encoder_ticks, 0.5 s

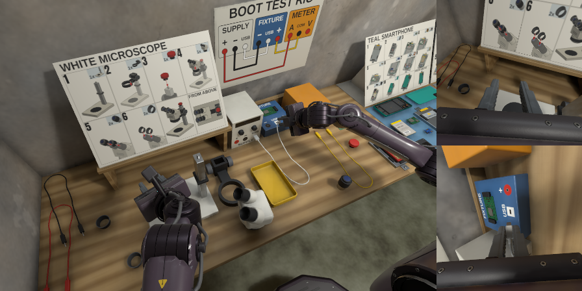R joints 40 20 -41 84 -31 -62 -16, 686 -80 94, 70 5 -71, -72 3 -70, 11. L joints 95 103 -101 128 -29 -36 -73, 521 441 226, 84 22 -50, 26 -97 0, 34. Torso joints 705. Base. Camera 151 399 762, 60 -23 -77, -38 -92 -1
2508,2270,1585,3004,1691,1341,1863,11,3131,3225,894,3499,1717,1640,1216,34,705,0,0,2048

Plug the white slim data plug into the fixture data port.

2426,2139,1732,2980,1964,1278,2177,0,3130,3224,894,3499,1717,1640,1216,34,705,0,0,2048
